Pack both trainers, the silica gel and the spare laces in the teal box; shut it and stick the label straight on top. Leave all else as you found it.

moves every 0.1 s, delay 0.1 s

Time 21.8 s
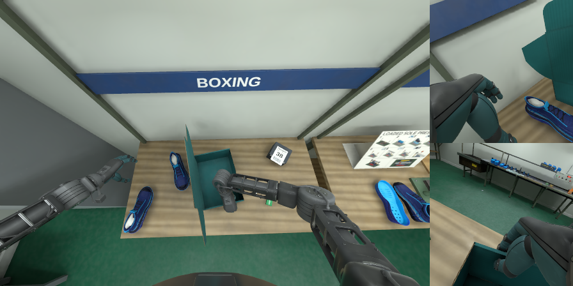C566 R525715251525597501504500400002t514535624i521550625m504553625r487555621e583632249 L399670287521597513481517403076t515499624i521408625m504408625r488407622e357571193 E500566

R486500495500519500500
R484500498500519500500t504519493i499491496
R482500501500520500500
R480500503500520500500
R477500506500519500500
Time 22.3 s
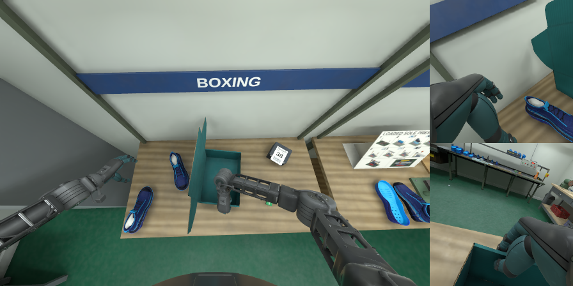C566 R517715249525597492469500405002t514534624i522550625m504553625r487556621e583634246 L399670287521597513481517403076t515499624i521408625m504408625r488407622e357571193 E500566

R475500507500519500500
R473499510500519501500
R472499513501519501500
R471500516501520500500
R470500517500520500500t505519493m500492496r501495498
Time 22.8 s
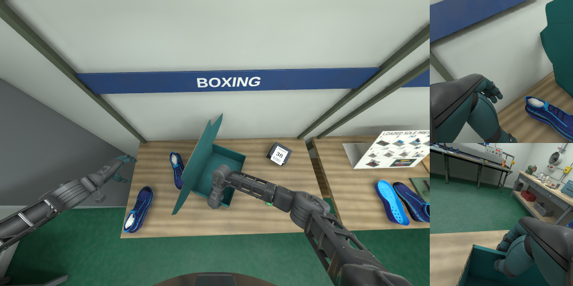C566 R502715254520597484439500421002t514535624i522550625m504553625r487557622e577636245 L399670287521597513481517403076t515499624i521408625m504408625r488407622e357571193 E500566

R469500518500520500500
R468500520501519500500
R468500521501519500500
R469499522500519500500i498490495m501494496r500499500
R471499522500519500500
